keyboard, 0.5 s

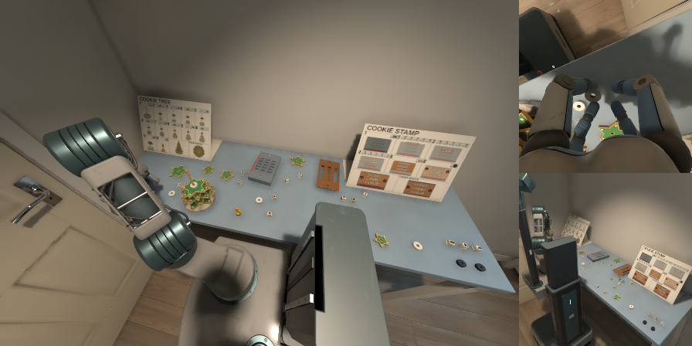R -509 641 447, 0 100 1, -18 -1 98, 39, tips 0 -31 157, 26 0 156, 0 27 156, -29 0 156. Base. Head -78 50. Camera 703, 0 77 64, 100 0 0

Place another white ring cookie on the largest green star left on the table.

> d27 r5 w75 q19 x2
